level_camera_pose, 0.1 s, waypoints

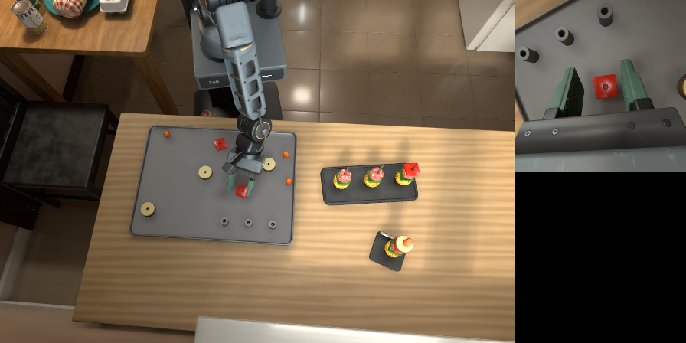R -84 956 313, -24 70 -67, -94 0 34, 47. Camera 1865, -3 94 35, 100 4 0
R479739328476570433406500534047

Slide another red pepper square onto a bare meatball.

R479748328
